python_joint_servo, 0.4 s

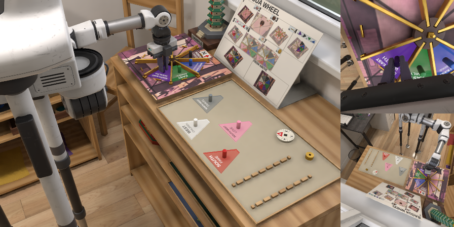R joints -100 85 90 97 95 91 -105, 567 416 48, -1 0 -100, 95 32 -1, 13. Torso joints 600. Base. Camera 243 -871 939, 19 74 -65, 96 -29 -4
arm.servo_j([-1.750, 1.488, 1.569, 1.688, 1.652, 1.588, -1.837])
arm.gripper.move(0.013)
torso.move(0.600)
base.move(0.000, 0.000, 0.000)

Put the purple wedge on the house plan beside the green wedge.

arm.servo_j([-1.751, 1.487, 1.571, 1.690, 1.654, 1.586, -1.837])
arm.gripper.move(0.024)
